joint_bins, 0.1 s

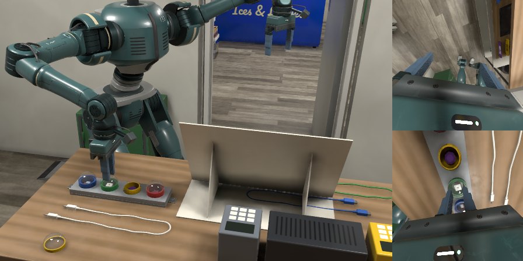R joints 98 69 -114 92 -88 73 -12, 454 -422 846, 1 -1 -100, 56 -83 1, 24. L joints 126 45 -113 82 -66 97 -147, 498 291 1095, 0 0 -100, 0 -100 0, 110. Torso joints 352. Base. Camera 1387 -963 1492, -65 62 -43, 69 73 1

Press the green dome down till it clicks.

128 128 128 128 128 128 128 56 128 128 128 128 128 128 128 255 128 128 128 128
